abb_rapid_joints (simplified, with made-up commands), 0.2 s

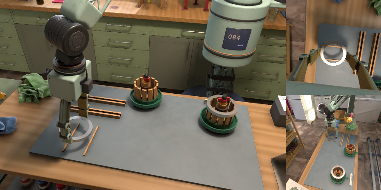R joints 36 66 68 -6 43 -118, 825 -616 80, 1 -10 -100, -100 7 -2, 112. Torso joints 149. Camera 1368 -293 687, -77 -12 -62, -17 99 1
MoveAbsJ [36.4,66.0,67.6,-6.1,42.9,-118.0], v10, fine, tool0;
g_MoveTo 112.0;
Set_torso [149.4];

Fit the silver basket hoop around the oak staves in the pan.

MoveAbsJ [36.5,61.2,76.3,-5.4,40.1,-118.3], v300, fine, tool0;
g_MoveTo 102.5;
